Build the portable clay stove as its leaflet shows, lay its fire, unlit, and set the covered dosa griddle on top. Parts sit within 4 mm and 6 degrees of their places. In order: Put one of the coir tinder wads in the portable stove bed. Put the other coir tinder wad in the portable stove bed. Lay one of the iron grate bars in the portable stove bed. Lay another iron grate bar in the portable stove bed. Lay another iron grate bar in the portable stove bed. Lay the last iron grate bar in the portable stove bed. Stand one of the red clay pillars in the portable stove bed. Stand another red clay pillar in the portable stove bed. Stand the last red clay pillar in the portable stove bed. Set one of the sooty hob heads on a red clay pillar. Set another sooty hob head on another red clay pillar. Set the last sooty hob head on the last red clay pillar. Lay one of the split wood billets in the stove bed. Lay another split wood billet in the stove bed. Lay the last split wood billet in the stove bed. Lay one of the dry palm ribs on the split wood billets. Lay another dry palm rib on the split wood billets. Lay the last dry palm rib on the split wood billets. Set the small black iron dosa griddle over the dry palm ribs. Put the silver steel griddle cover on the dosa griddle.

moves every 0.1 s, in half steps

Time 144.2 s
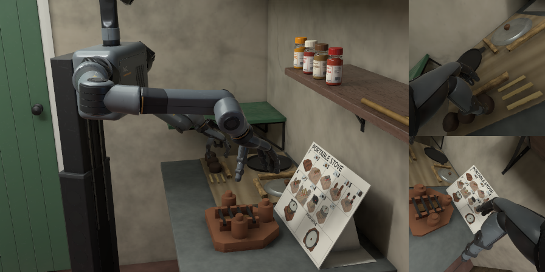C517 R530629570500600500580500560096t517487622i529606623m506607625r482607621e425568557 L507684758500600500402500478059t517491624i527415625m506415625r487460566e406609790

L474510607500486500500e463456512
L475514597500488500500e471466507
L480520582502490499500e479480501
L487524556502492499500
L494526528
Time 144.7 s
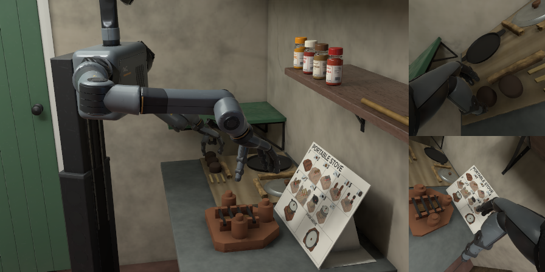C517 R530629570500600500580500560096t517487622i529606623m506607625r482607621e425568557 L501689779500600500405500469059t517491624i527415625m506415625r487460566e399602791

L498522508
L500512500
hold
hold
hold
hold
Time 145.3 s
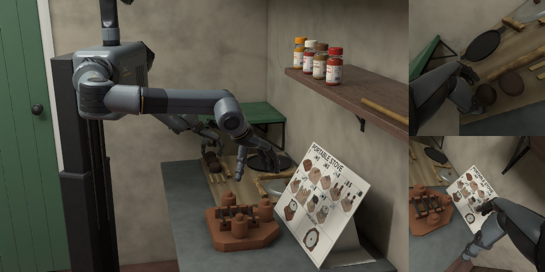C517 R530629570500600500580500560096t517487622i529606623m506607625r482607621e425568557 L501691780500600500405500469059t517491624i527415625m506415625r487460566e399604790

L502506496t500504500i500496500m500496500
L504516495
L503524498500502500500
L502526499
L499526498
